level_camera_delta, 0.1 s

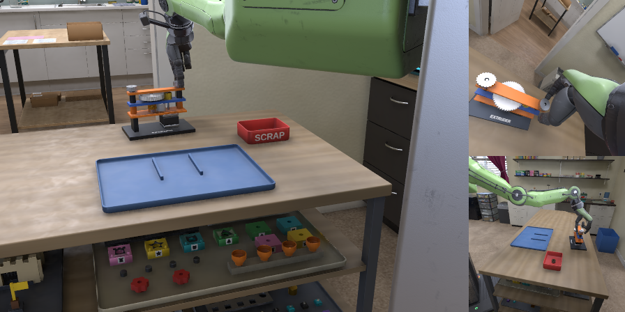R -141 258 1218, 11 99 -9, -21 11 97, 21, tips 15 22 124, 15 71 125, 6 43 70, -10 41 61. Base. Camera 1245, 0 36 93, 100 1 0

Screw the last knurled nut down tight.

R498500499511451477499t500503500i500498500m500500504r500499504 B500500500
